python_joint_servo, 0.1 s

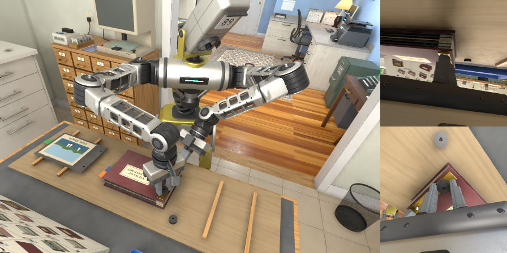R joints 99 26 -101 84 -81 84 -156, 495 -104 74, 0 0 -100, 55 -83 0, 25. L joints 116 13 -125 127 -146 45 -77, 394 -56 70, 52 -50 -69, 69 73 0, 0. Torso joints 375. Base. Camera 912 -96 626, -80 10 -59, 6 99 9
right.servo_j([1.736, 0.453, -1.767, 1.474, -1.407, 1.463, -2.731])
right.gripper.move(0.025)
left.servo_j([2.025, 0.235, -2.187, 2.211, -2.550, 0.784, -1.344])
left.gripper.move(0.000)
torso.move(0.375)
base.move(0.000, 0.000, 0.000)

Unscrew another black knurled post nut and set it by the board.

right.servo_j([1.750, 0.452, -1.756, 1.470, -1.396, 1.482, -2.776])
right.gripper.move(0.000)
left.servo_j([2.020, 0.231, -2.193, 2.206, -2.545, 0.779, -1.347])
